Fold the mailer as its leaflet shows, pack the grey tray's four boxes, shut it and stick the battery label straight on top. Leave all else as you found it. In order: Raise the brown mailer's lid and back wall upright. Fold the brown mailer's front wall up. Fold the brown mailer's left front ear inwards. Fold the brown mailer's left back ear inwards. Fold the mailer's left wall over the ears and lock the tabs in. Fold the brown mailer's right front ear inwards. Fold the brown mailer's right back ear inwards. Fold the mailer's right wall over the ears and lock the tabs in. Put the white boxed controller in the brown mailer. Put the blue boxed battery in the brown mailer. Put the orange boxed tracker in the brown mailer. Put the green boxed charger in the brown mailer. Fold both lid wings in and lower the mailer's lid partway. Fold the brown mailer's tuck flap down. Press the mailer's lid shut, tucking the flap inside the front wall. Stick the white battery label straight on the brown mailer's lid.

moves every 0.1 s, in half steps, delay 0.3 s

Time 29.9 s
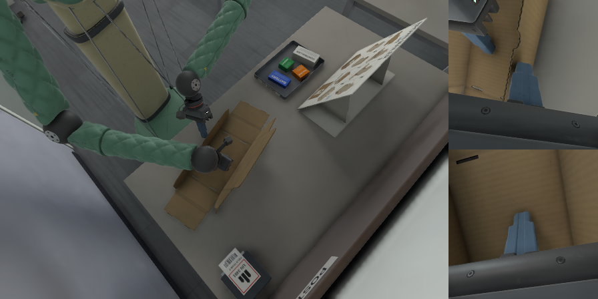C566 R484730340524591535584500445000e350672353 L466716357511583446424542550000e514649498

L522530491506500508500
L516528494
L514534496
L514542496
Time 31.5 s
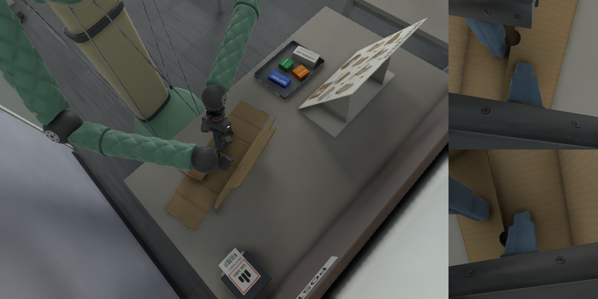C566 R484730340524591535584500445000e350672353 L478725350497588452419526553000e517645492

L463466525488500484500
L457474529486500480500
L457484529486500480500
L459492527488500482500
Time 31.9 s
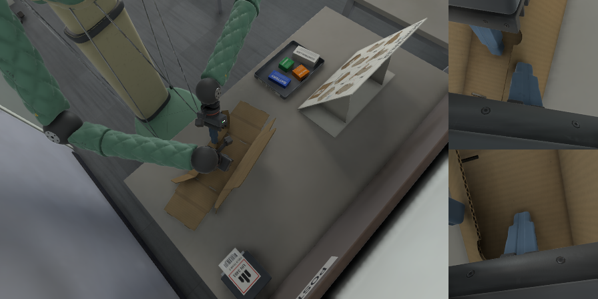C566 R484730340523590535584500445000e349672353 L474718353501587451420530552000e518644495

L461500527490500486500
L463506525494500492500
L469510523
L482508520500492506500
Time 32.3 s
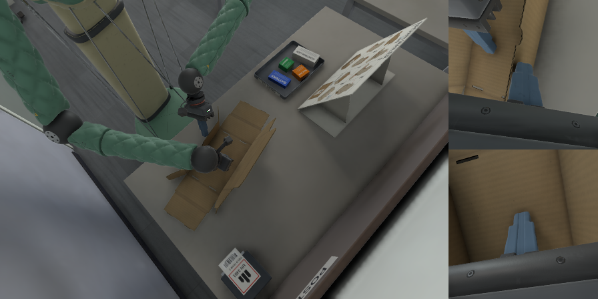C566 R484730340524591535584499445000e349672353 L465714359513581443425546548000e513650501

R496512506500500502540 L494504520502484516500
R496496506500500502540 L497502524503478524500e492508520
R494478506500500502540 L497502526503476526500
R484472494498500502540 L495502526503476526500
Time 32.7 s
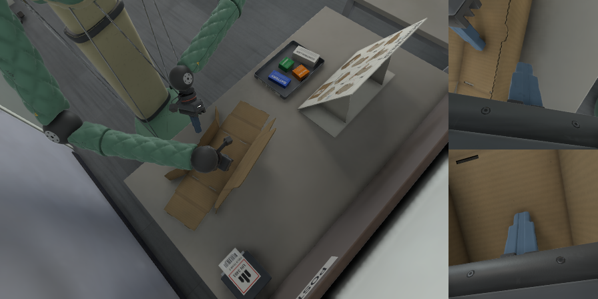C566 R484730340524591535584499445000e349672353 L459716364516579441425548546000e509654506

R470478481494500504524 L495502528503474526500
R459486471492500506500 L497504530505474528500
R453494467490500506500 L499504530505474528500
R467510477492500504500 L501502524503474528500
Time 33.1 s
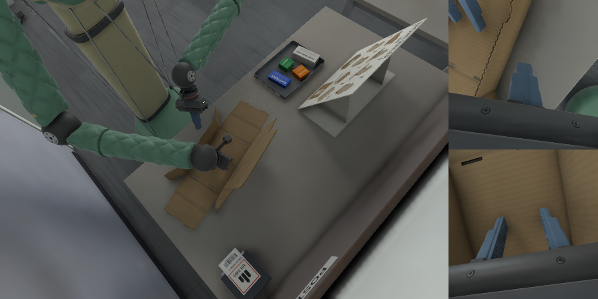C566 R483727340522591535584500445054e348671352 L458717369510584446411531532000e506657511

R486526492 L499504524503474528500
R498522500 L503504524503474526500
R502512502 L505504526503476526500e491502526
R500506502 L505502524503474528500e493502524
